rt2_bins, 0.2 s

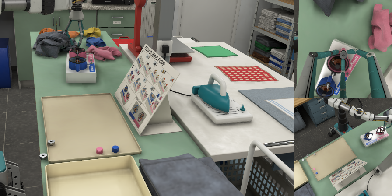R 624 195 129, 0 0 -100, 94 -35 0, 33, tips 0 -23 200, 19 11 200, -20 11 199. Base. Camera 61 -1924 752, 41 82 -40, 91 -42 7

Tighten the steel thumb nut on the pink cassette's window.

0 128 128 128 128 128 206 208 128 128 128 128 128 128 128 128 128 128 128 128
